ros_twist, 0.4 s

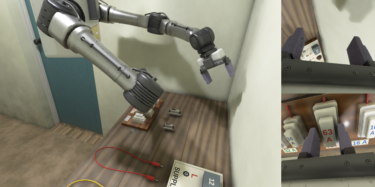R 330 -67 66, 14 -5 -99, -37 -93 0, 36. L 641 -188 288, 46 -32 -83, 64 -52 56, 86. Base. Camera 324 -851 570, -1 88 -48, 100 1 -1

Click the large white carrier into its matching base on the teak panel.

right_twist: {linear: {x: -0.003, y: 0.001, z: 0.026}, angular: {x: 0.00, y: 0.00, z: 0.00}}
right_gripper: {position: 0.036}
left_twist: {linear: {x: 0.000, y: 0.000, z: 0.000}, angular: {x: 0.00, y: 0.00, z: 0.00}}
left_gripper: {position: 0.086}
cmd_vel: {linear: {x: 0.000, y: 0.000}, angular: {z: 0.000}}
